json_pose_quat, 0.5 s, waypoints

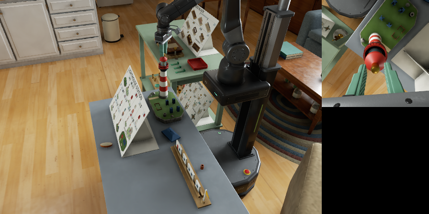R 407 -161 1071, 0 0 -100, 71 70 0, 30. Base. Camera 814 1058 1739, -24 -74 -63, -95 31 -1
{"arm": {"position": [0.407, -0.161, 1.071], "rotation": [0.002, 0.385, 0.923, 0.000], "gripper": 0.030}, "base": [0.000, 0.000, 0.000]}

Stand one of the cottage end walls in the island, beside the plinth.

{"arm": {"position": [0.414, -0.097, 1.113], "rotation": [0.005, 0.385, 0.923, 0.002]}}
